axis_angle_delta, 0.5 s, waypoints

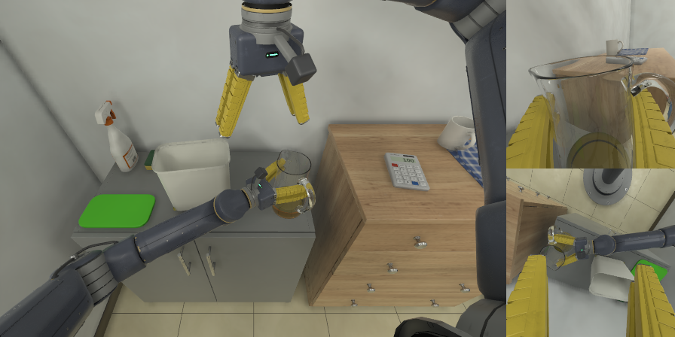R 429 -124 1249, 0 0 -100, -5 100 0, 110. L 542 -272 960, 26 -96 2, -96 -26 1, 99. Camera 99 -21 1487, 68 -18 -71, -25 -97 0

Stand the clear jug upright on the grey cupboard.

right position: 0.0 0.0 0.0
left position: 0.1 0.1 -1.2; rotation: 0.67 -0.69 0.27 1.3; gripper: 11.0
